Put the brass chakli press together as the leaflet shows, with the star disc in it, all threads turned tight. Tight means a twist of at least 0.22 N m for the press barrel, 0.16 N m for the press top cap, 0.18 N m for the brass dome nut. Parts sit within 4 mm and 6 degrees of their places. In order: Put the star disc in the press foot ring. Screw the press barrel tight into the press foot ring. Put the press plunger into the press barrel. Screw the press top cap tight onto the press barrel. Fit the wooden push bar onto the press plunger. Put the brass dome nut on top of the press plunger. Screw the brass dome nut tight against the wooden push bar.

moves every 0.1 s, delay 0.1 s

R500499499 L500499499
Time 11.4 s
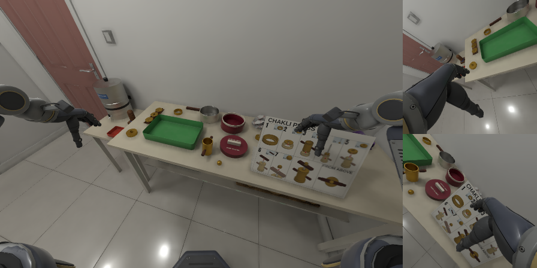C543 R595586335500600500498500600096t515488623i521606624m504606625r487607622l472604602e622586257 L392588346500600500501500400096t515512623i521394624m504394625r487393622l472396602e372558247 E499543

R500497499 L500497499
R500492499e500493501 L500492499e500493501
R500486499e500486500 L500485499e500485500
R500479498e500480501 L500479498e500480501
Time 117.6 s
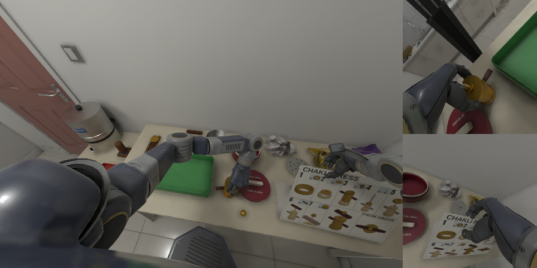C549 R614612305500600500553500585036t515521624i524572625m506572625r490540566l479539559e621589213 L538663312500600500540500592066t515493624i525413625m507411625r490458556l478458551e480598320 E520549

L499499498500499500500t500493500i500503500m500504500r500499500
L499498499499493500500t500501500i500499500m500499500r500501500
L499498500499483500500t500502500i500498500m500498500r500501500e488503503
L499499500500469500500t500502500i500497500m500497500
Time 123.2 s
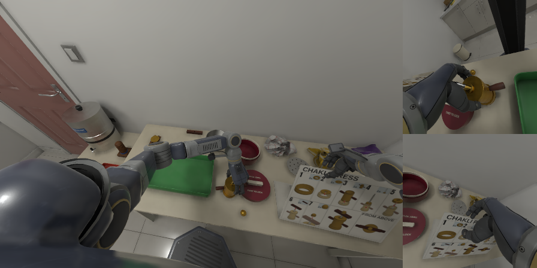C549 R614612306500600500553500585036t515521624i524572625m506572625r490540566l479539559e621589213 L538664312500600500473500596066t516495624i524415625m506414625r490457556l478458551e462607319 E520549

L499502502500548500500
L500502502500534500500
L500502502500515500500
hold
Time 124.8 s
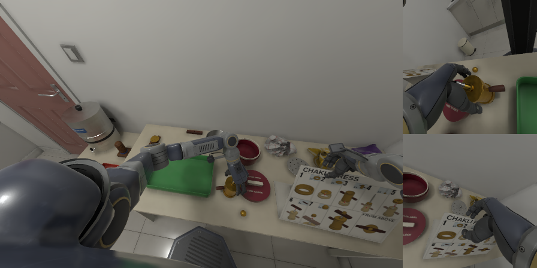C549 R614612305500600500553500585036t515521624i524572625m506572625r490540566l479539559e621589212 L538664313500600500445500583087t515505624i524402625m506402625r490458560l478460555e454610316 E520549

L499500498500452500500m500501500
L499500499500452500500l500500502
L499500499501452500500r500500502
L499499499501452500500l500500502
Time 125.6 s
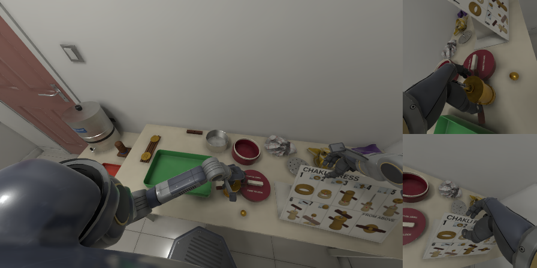C549 R614612306500600500553500585036t515521624i524572625m506572625r490540566l479539559e621589213 L538663313501600499412501453084t515503624i524404625m506404625r490460566l478460559e443632277 E520549

L497503499500452502500
L498502500501451501500e525493535
L499500501501454501500
L499498500501472500500
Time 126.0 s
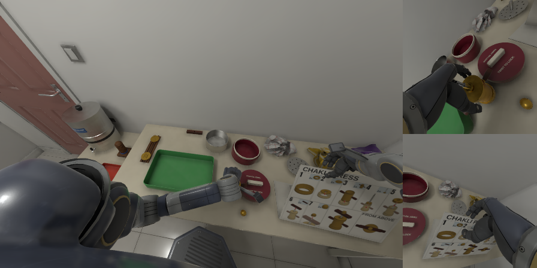C549 R614612306500600500553500585036t515521624i524572625m506572625r490540566l479539559e621589213 L538663313501600499466500406084t515503624i524404625m506404625r490460566l479461559e452633280 E520549

L500499498500490500500
hold
L498500499
hold
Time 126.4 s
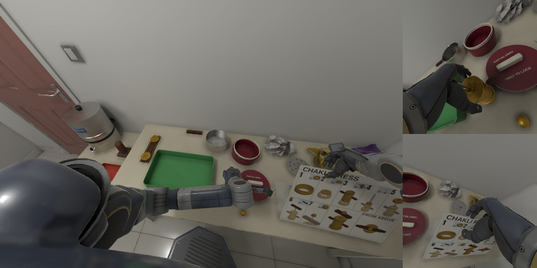C549 R614612306500600500553500585036t515521624i524572625m506572625r490540566l479539559e621589213 L538663313501600500491500400084t515503624i524404625m506404625r490460566l479461559e458631285 E520549

hold
Lt500495500i500505500m500505500
hold
Lt500495500i500505500m500505500
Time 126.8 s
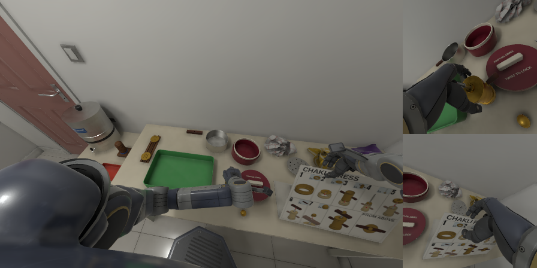C549 R614612306500600500553500585036t515521624i524572625m506572625r490540566l479539559e621589213 L538663313500600500491500400081t515501624i524406625m506405625r490460566l479461559e458631285 E520549

Lt500495500i500505500m500505500
Lt500495500i500505500m500505500
Lt499500500i500501500m500505500
Lt500491500i500504500
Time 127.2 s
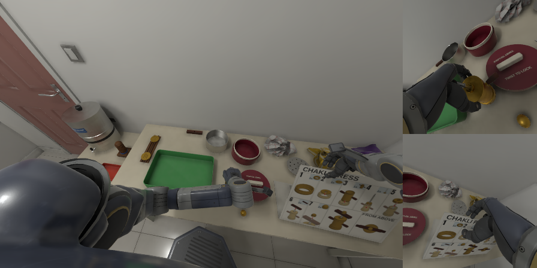C549 R614612306500600500553500585036t515521624i524572625m506572625r490540566l479539559e621589213 L538663313500600500491500400070t515497624i524411625m506412625r490460566l479461559e458631285 E520549

Lt501474498i499512500m500511498r500500497l500499498
Lt503458493i499520499m500518497l501500497
Lt503455491i498522498m500521496r500500497l501500497
L499500500500504500500t504455489i498525497m500523495r500500497l501500498
L499502500500512500500r500500497l500500498
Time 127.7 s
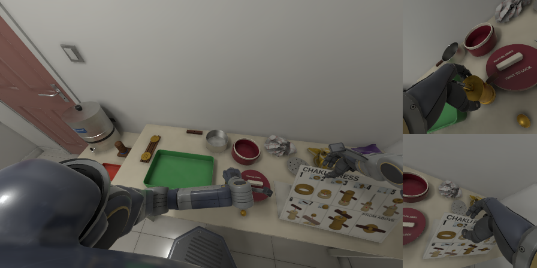C549 R614612306500600500553500585036t515521624i524572625m506572625r490540566l479539559e621589213 L538663313500600500490500401066t515493624i524412625m506412625r490460563l479461556e458631285 E520549

L498503500500523500500r500500497l500500498
L498503500499537500500r500500497l500500498e474506473
L498503499499545501500
L499503499500546500500t503455490r500499497l500499498e482503476
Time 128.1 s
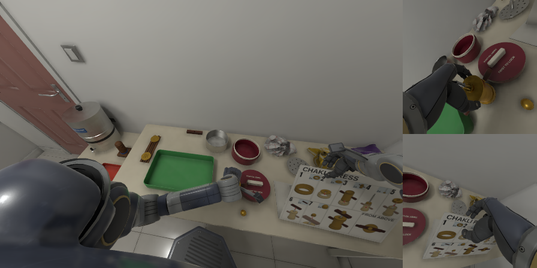C549 R614612306500600500553500585036t515521624i524572625m506572625r490540566l479539559e621589213 L538664313500600500450500414066t516493624i524413625m506413625r491460559l479461554e451633278 E520549

L499502499500546500500
L499502499500547500500
L499503499499548500500r499499499l500499499
L498503498499548500500
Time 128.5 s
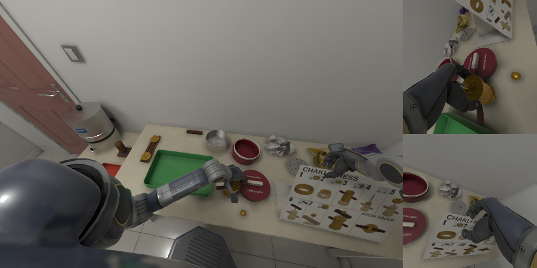C549 R614612306500600500553500585036t515521624i524572625m506572625r490540566l479539559e621590213 L538664313500600501406500466066t515493624i524413625m506413625r491459557l479460552e443632278 E520549

L498503498499548500500
L498503498499548501500r500498499l500499499
L498503498499548501500
L498503499499548500500
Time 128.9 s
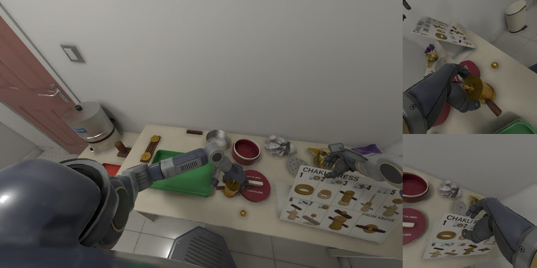C549 R614612306500600500553500585036t515521624i524572625m506572625r490540566l479539559e621589213 L538664313500600500407500536066t515493624i524413625m506413625r490457556l478458551e440621301 E520549

L497504498500548500500
L497504498500548501500
L497504498500549501500
L497504498500549501500e548474518
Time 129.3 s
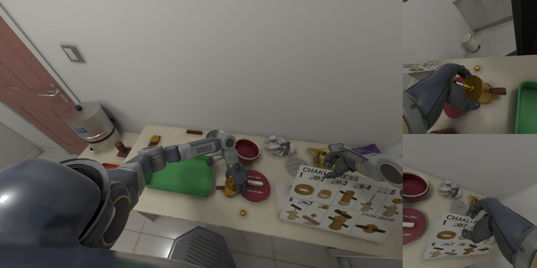C549 R614612305500600500553500585036t515521624i524572625m506572625r490540566l479539559e621589213 L538664313500600500453500588066t516493624i524413625m505413625r490457556l478458551e453611316 E520549

L497504499500543501500e544477511
L497506500500532500500e534485503
L497508500500524500500
L497508500501521500500t497455489m501521496
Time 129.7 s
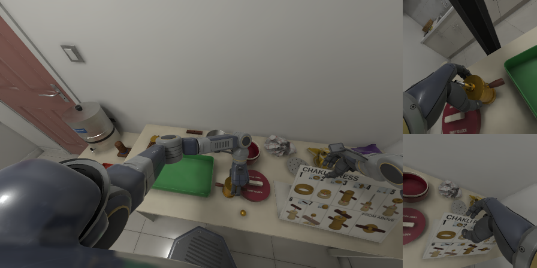C549 R614612306500600500553500585036t515521624i524572625m506572625r490540566l479539559e621589213 L538665313501600499506501600066t520494624i523413625m505414625r490457556l478458551e470602321 E520549

L497509501501521501500t499455490i499524498
L498509501500521501500
L498509501500517500500
L497509501501510500500
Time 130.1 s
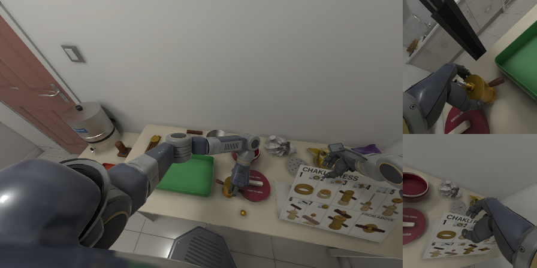C549 R614612306500600500553500585036t515521624i524572625m506572625r490540566l479539559e621590213 L538665313500600499534501594065t523493624i523412625m505414625r490457556l478458551e479598321 E520549

hold
hold
L497509501500508500500
L498509501500515500500
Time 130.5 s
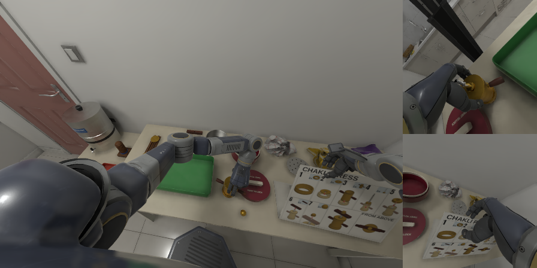C549 R614612306500600500553500585036t515521624i524572625m506572625r490540566l479539559e621590213 L538665313500600499540501592065t523493624i524412625m505414625r490457556l478458551e481598320 E520549

L498508500501518500500
L498508500501518500500
L498509500500518500500
L498508500500517500500e512495496
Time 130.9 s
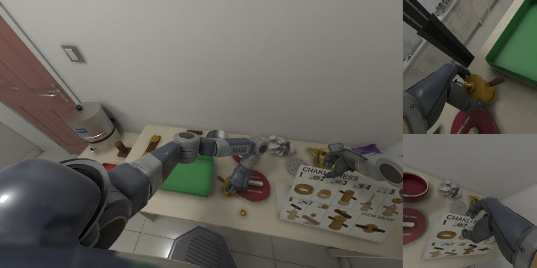C549 R614612306500600500553500585036t515521624i524572625m506572625r490540566l479539559e621590213 L538665313499600499560501580065t524493624i524412625m505414624r490457556l478458551e486596319 E520549

L498508500501511499500
hold
hold
L498505500500502500500t497466495i499519499m501516498
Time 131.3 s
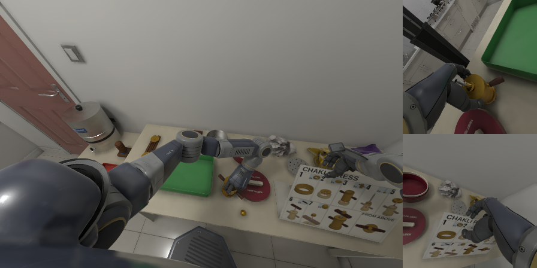C549 R614612306500600500553500585036t515521624i524572625m506572625r490540566l479539559e621589213 L538665313500600500569500572065t524493624i524412625m505414624r490457556l478458551e488594319 E520549

L498502500t498488500i500506500m500505500
L499499500t500501500i500499500m500499500
L499495500t500502500i500498500m500498500
L498484500t500503500i500497500m500497500
